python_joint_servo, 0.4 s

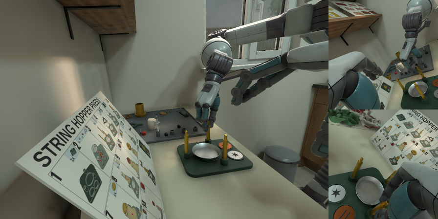R joints 105 54 -109 126 49 -46 47, 569 -95 98, -2 -2 -100, 76 65 -2, 7, tips 22 38 153, 25 75 155, 9 55 81. L joints -21 110 15 133 44 2 40, 536 192 234, 26 -36 -90, -51 73 -45, 119, tips 21 14 152, 30 -130 154, 6 -130 154. Torso joints 518. Base. Camera 742 435 344, -1 -95 -30, -100 4 -7
right.servo_j([1.827, 0.943, -1.901, 2.198, 0.861, -0.810, 0.822])
right.gripper.move(0.007)
right.move_thumb(0.022, 0.038, 0.153)
right.move_index(0.025, 0.075, 0.155)
right.move_middle(0.009, 0.055, 0.081)
left.servo_j([-0.361, 1.918, 0.270, 2.317, 0.769, 0.040, 0.702])
left.gripper.move(0.119)
left.move_thumb(0.021, 0.014, 0.152)
left.move_index(0.030, -0.130, 0.154)
left.move_middle(0.006, -0.130, 0.154)
torso.move(0.518)
base.move(0.000, 0.000, 0.000)

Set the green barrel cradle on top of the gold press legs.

right.servo_j([1.848, 0.950, -1.890, 2.210, 0.893, -0.824, 0.810])
right.move_thumb(0.022, 0.039, 0.153)
right.move_index(0.024, 0.077, 0.155)
right.move_middle(0.009, 0.056, 0.090)
left.servo_j([-0.361, 1.918, 0.270, 2.317, 0.769, 0.039, 0.702])
left.move_thumb(0.021, 0.013, 0.152)
